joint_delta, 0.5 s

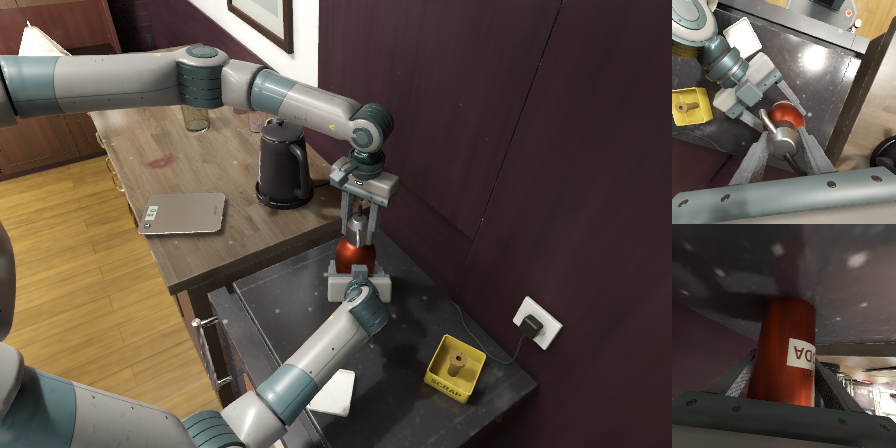R joints 28 9 -19 79 -119 61 128, 727 -12 90, 41 76 -50, -88 47 0, 90. L joints 85 4 -92 58 -94 85 -96, 724 -20 212, 0 0 -100, -50 87 0, 49. Torso joints 908. Base. Camera 327 -573 855, 38 63 -68, 87 -49 4

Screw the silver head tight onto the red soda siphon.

R501499500501495500507490 L501499498499503500395490 B500500500
